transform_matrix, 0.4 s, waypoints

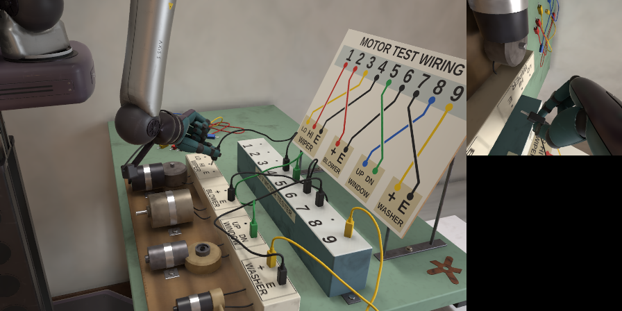R 382 -136 109, 84 -2 -54, 2 100 0, 1, tips 16 35 124, 16 57 125, 7 45 62, -10 43 56, -22 42 51. Base. Camera 148 -930 489, 30 85 -43, 94 -33 0
matrix: -0.542 0.022 0.840 0.382 0.013 1.000 -0.018 -0.136 -0.840 0.001 -0.542 0.109; gripper: 0.001; thumb: 0.016 0.035 0.124; index: 0.016 0.057 0.125; middle: 0.007 0.045 0.062; ring: -0.010 0.043 0.056; little: -0.022 0.042 0.051
base: 0.000 0.000 0.000

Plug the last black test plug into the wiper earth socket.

matrix: -0.530 0.025 0.848 0.383 0.010 1.000 -0.023 -0.137 -0.848 -0.004 -0.530 0.100; gripper: 0.000; thumb: 0.018 0.051 0.119; index: 0.019 0.042 0.119; ring: -0.010 0.044 0.056; little: -0.021 0.041 0.052
